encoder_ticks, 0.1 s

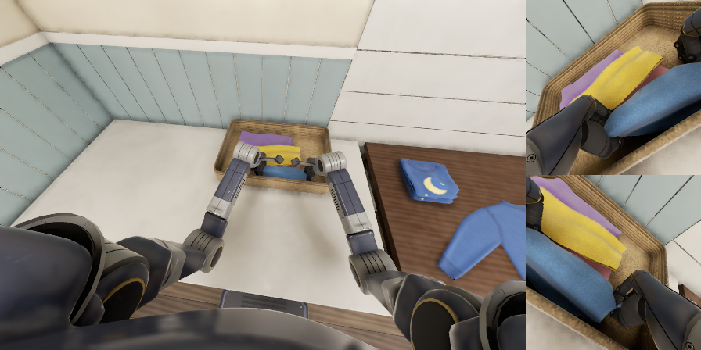R joints 17 28 -37 81 9 -73 20, 557 -120 30, -10 5 -99, 99 4 -10, 9, tips 8 43 122, 21 50 125, 4 84 125, -12 62 121, -28 88 110. L joints -13 25 -3 80 -2 -74 15, 555 78 33, -10 -7 -99, -99 4 10, 7, tips 16 -27 125, 24 -58 128, 5 -41 122, -12 -47 121, -27 -49 109. Torso joints 612. Base. Head 8 55. Camera 106 10 662, 57 8 -82, 14 -99 0
2240,2362,1626,2974,2150,1221,2277,9,8,43,122,21,50,125,4,84,125,-12,62,121,-28,88,110,1906,2332,2017,2963,2020,1210,2218,7,16,-27,125,24,-58,128,5,-41,122,-12,-47,121,-27,-49,109,612,0,0,2048,2138,2673

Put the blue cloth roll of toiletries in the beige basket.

2241,2358,1625,2973,2147,1229,2277,0,18,63,113,19,34,118,4,84,125,-12,62,121,-28,89,110,1906,2327,2016,2962,2021,1221,2213,0,18,-59,114,19,-34,118,5,-40,121,-12,-47,121,-27,-48,109,612,0,0,2048,2138,2672
